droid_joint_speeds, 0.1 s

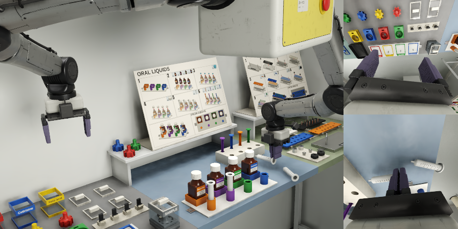R joints -22 21 20 86 27 -77 82, 207 -493 907, -7 2 -100, -97 22 7, 2. L joints 80 46 -110 105 74 -66 36, 473 230 1159, 1 0 -100, -47 -88 0, 94. Torso joints 676. Base. Camera -389 795 1486, 63 -73 -28, -77 -64 -5

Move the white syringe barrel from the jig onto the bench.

[-0.01, 0.01, -0.02, -0.01, 0.02, 0.08, -0.07, 1.00, 0.00, 0.00, 0.00, 0.00, 0.00, 0.00, -0.01, 0.00, 0.000, 0.000, 0.000, 0.00]
